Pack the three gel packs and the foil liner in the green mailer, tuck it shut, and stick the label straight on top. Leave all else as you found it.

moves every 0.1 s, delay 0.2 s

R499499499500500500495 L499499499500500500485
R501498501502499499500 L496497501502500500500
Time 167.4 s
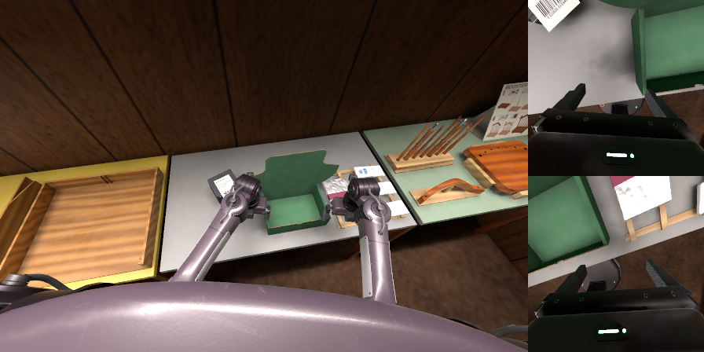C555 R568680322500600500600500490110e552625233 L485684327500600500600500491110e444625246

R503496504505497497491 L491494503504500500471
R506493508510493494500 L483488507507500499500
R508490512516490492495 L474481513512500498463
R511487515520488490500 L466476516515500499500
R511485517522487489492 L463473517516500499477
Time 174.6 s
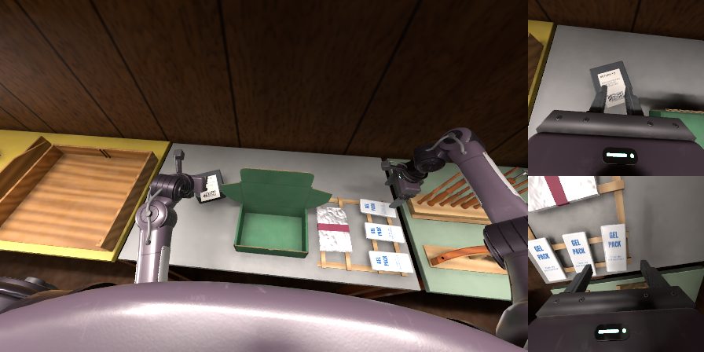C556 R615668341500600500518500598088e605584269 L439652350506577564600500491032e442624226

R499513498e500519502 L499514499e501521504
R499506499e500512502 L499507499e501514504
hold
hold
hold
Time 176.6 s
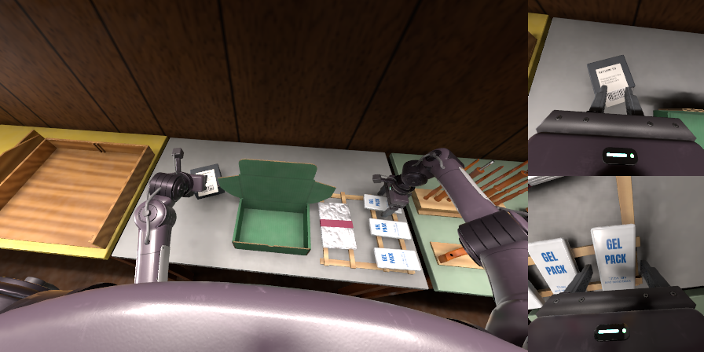C556 R616686340500600500519500598080e599589273 L439651350506577564600500491032e442624226

R499498499
hold
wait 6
R499491499
R498484498
R493478495500499500500
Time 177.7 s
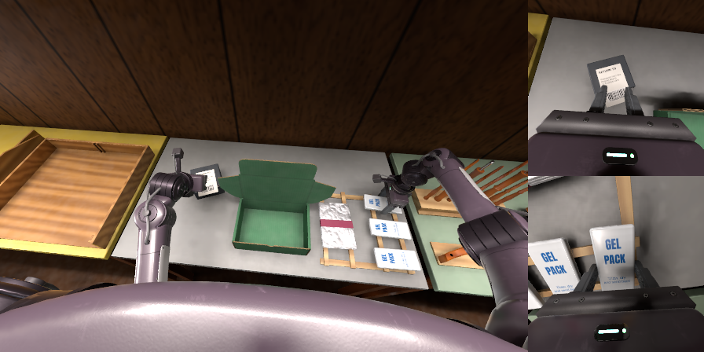C556 R616685340500600500519500598066e600588272 L439651350506577564600500491032e442624226

R486473490
R475474484500499500500
R464478478500498500500e514501478
R455482474500498500500e516494481
R450485471500497500500e516486487
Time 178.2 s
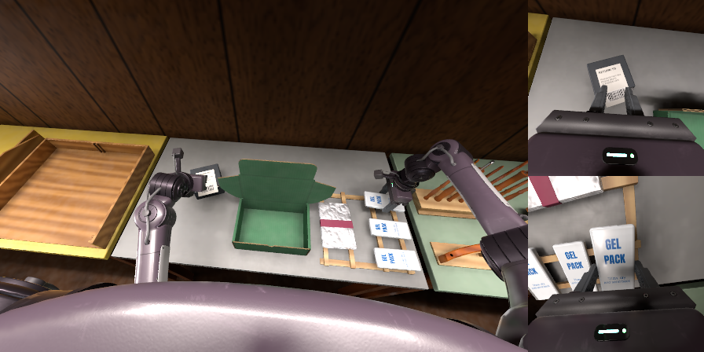C556 R605672334500600500517500599066e608588262 L439651350506577564600500491032e442624226

R448487469500497500500e514482493
R448487469500498501500e511480500
R449488470499498501500e507481506
R448489472499498500500e501483513
R446491474500498500500e496484520
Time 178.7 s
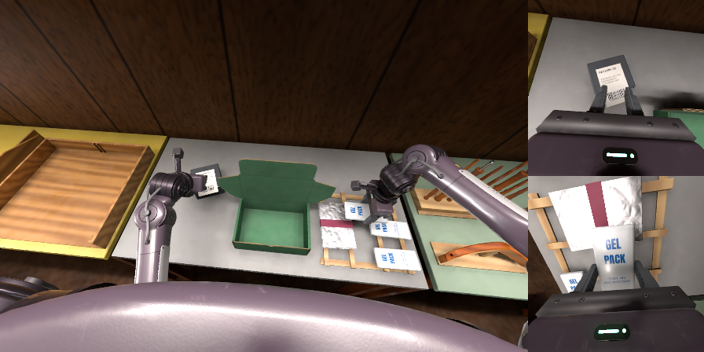C555 R581666320500600501513499599066e616579258 L439651350506577564600500491032e442624226

R445494478e490488527
R444497485499499501500e482489536
R442498492e473489543
R441499499e464486548
R441499504e456486548
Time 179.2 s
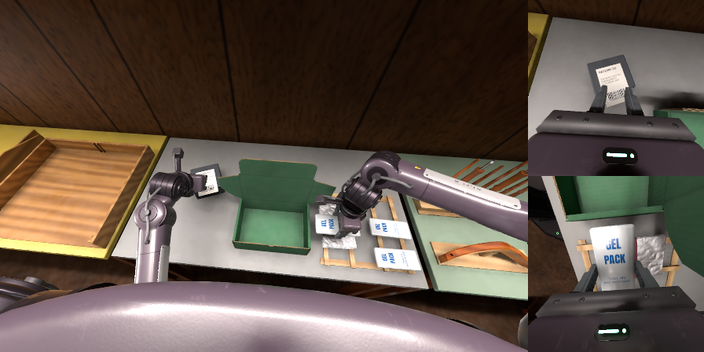C555 R551663309500600500510500599066e608572274 L439651350506577564600500491032e442624227

R442498506e450488543
R442498506e448494535
R445499506e448495528
R450499505e452497521
R463498504e463500513
